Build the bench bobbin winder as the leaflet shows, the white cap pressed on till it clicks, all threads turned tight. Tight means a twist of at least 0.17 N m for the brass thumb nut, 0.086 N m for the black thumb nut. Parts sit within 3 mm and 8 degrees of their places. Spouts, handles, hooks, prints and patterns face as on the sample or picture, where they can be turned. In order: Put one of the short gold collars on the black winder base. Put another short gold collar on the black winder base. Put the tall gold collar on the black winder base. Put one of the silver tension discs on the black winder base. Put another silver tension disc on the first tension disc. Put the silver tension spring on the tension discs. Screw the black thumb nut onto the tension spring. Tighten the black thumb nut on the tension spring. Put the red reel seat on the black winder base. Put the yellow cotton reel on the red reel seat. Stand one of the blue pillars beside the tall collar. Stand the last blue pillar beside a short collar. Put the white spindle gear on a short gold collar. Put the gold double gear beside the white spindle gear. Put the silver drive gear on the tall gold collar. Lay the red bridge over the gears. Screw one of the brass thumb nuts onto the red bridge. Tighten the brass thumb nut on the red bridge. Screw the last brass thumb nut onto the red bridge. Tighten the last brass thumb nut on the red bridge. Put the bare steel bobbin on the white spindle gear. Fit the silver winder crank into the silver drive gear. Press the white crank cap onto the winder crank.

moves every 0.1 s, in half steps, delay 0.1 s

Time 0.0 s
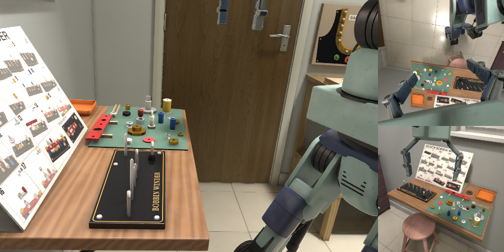C521 R534510461499600500546501411138e607412420

hold
B500498500
B500492500
B501485500
B501478500
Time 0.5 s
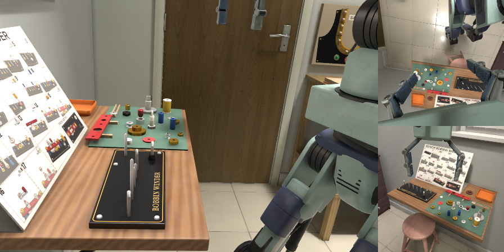C521 R533510463499600501546501411138e606412421

B501472500
B501469500
B502468500
B502470500
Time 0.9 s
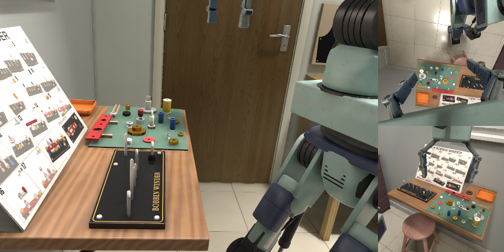C521 R527510474499600500546501411138e601412431

B501473499
B501477499
B501483500
B500490500
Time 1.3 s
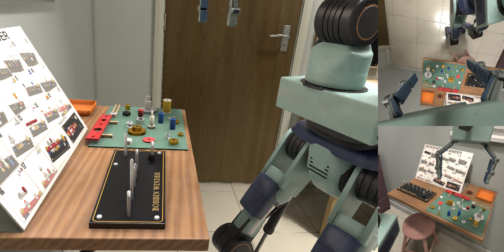C521 R521510484500600500546500411138e594412441

hold
hold
hold
hold
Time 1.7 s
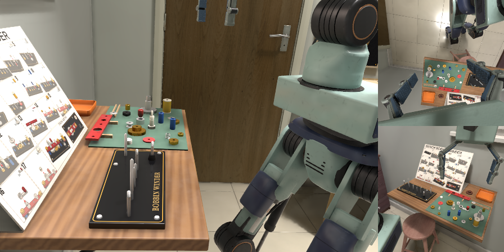C521 R521510485499600500546501411138e593412443

hold
R497512495500494500460
R493526485500486500460
R487546474500476500460
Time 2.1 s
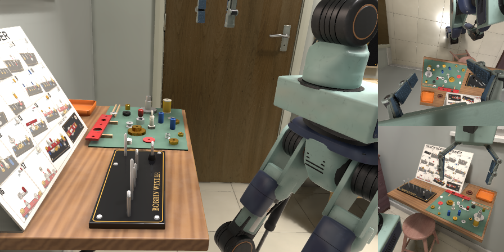C521 R520512484499600500549501413136e593412443

R481560467500468500460
R480568463500464500460
R480570461500462500460
R480568463500462500460
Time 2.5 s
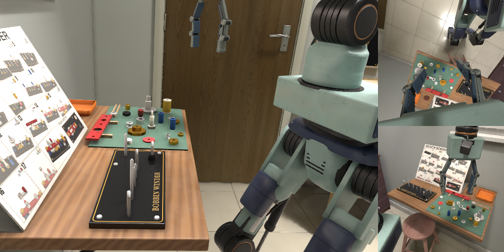C521 R516526477500600500569500427085e584412439

R480570463498462500460
R478570464498464502466
R480568463500464502500
R482564463500464502500
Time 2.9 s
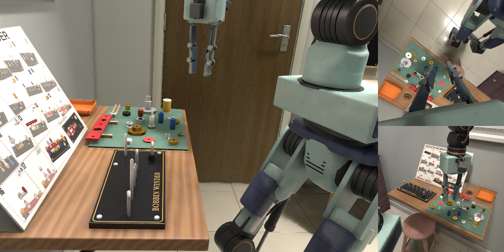C521 R512541469500600500586500450029e569414432

R484556469500470500500
R487538478498478500500
R493524487498486502500
R497510495
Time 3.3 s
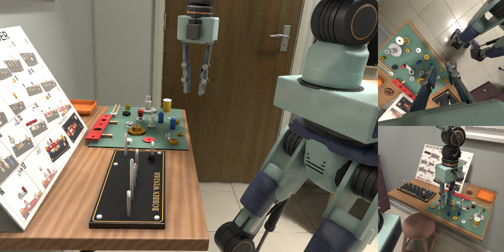C521 R508552463500600500595500468029e558417428

hold
R498500500500500500500
R500500500
R500498500
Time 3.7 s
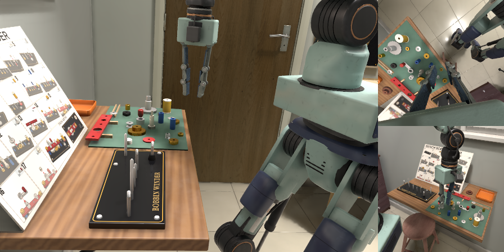C521 R508553462500600500595500470029e557418429

R500490498
R497486496
R492494489500498500500
R486512480
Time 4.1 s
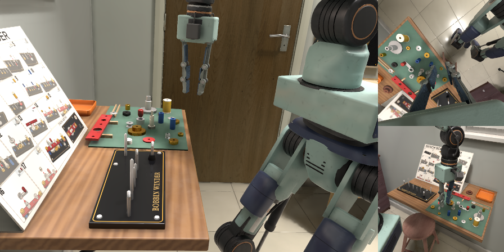C521 R508551462500600500595500470029e559417429

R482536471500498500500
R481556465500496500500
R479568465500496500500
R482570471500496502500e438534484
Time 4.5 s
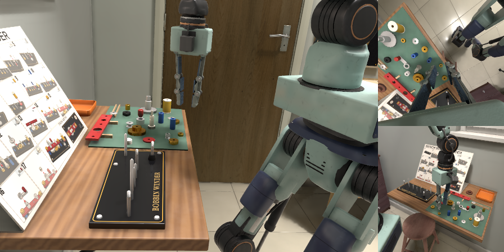C521 R504560455500600500596500472029e551420426

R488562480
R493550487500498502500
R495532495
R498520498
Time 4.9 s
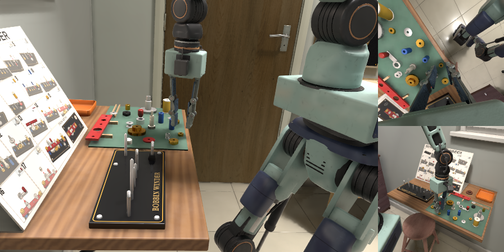C521 R501573451500600500597500474029e539427423

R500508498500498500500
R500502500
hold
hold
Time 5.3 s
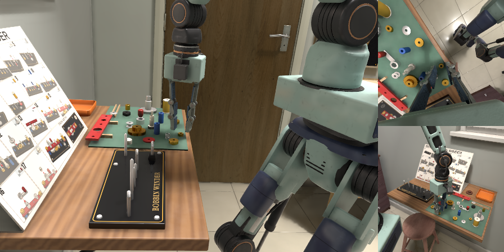C521 R501575451500600500597500475029e537429424

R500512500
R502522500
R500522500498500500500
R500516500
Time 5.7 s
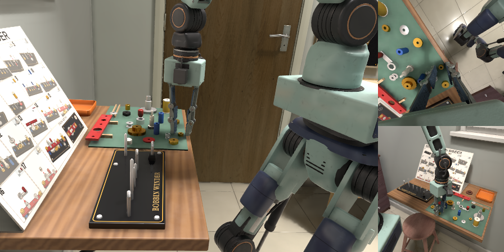C521 R501578451500600500597500475029e535430425

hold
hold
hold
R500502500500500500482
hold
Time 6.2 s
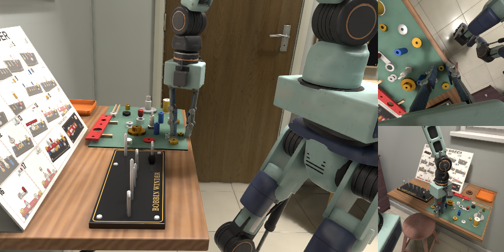C521 R501579451499600500597501475029e534431426

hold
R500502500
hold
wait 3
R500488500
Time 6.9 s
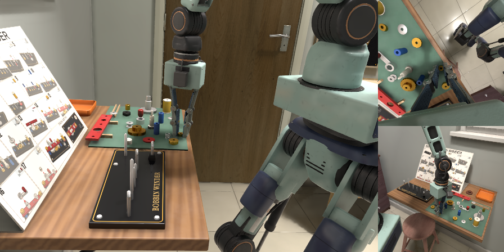C521 R501579451499600500597501475015e534431426

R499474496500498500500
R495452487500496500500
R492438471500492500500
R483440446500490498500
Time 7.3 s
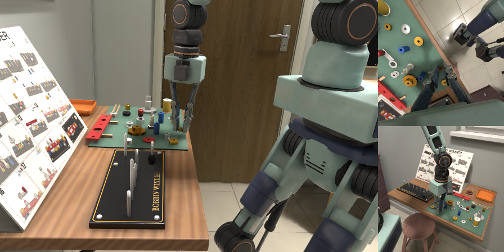C521 R501573449499600500597501476015e539428424

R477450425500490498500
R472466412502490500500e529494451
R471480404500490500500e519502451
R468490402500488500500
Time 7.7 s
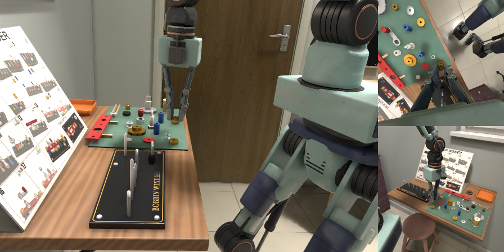C521 R497562434499600500599501484015e548423416

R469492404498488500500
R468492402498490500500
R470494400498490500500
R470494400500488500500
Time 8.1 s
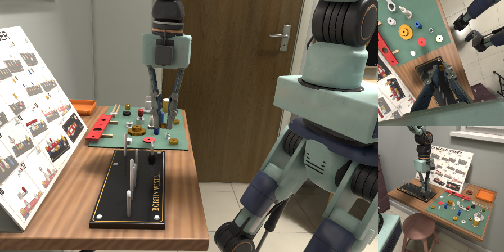C521 R490560413500600500600500492015e550426406

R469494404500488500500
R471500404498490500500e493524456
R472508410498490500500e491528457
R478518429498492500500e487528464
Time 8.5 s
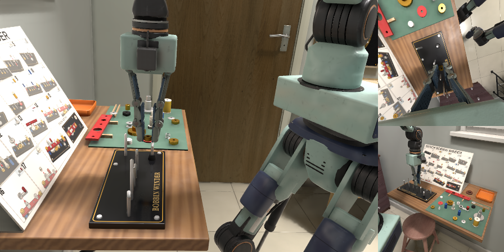C521 R483559391500600500600500500015e549430397

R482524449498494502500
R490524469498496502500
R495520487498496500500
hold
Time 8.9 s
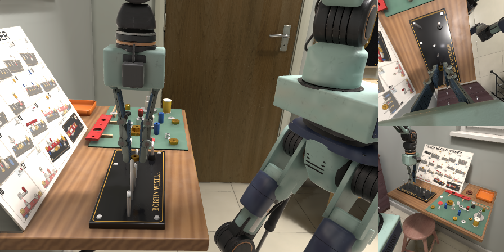C521 R480564379500600500600500505015e546436390

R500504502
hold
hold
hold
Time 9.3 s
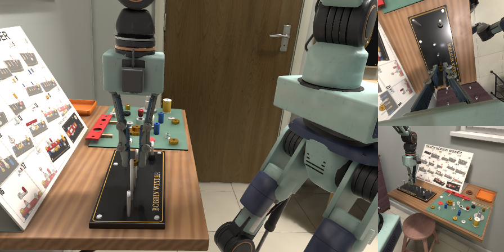C521 R480565379500600499600500506015e545437390

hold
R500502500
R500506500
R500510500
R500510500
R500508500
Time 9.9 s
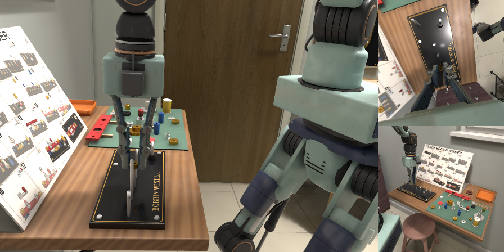C521 R480567379500600499600500506015e544437390

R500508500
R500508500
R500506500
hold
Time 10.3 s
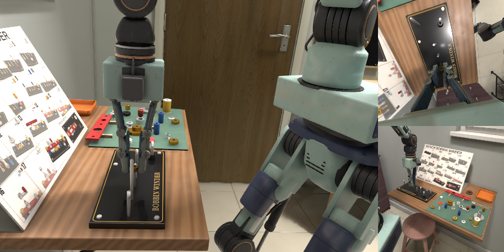C521 R480568379500600499600500506015e543438389

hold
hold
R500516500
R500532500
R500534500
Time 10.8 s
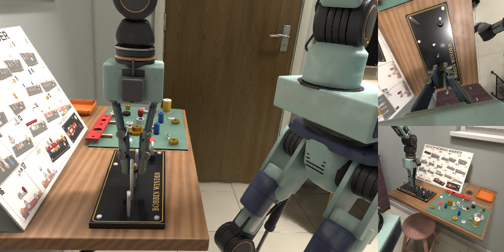C521 R480570379500600499600500506015e543439389

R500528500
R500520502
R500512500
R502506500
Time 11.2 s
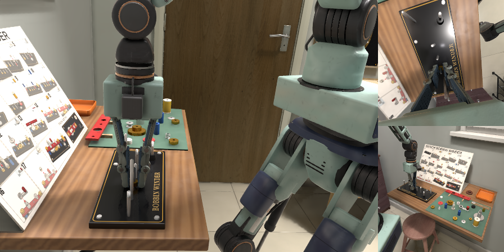C521 R480576379500600499600500506015e540442388

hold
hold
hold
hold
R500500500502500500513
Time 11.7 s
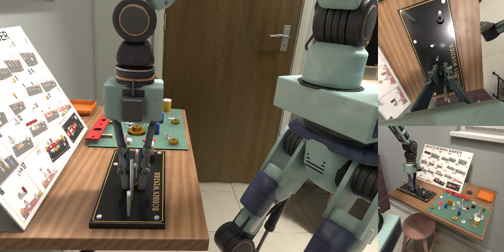C521 R480577379500600499600500506015e539443388

hold
R500500500500500500500
hold
R498498500
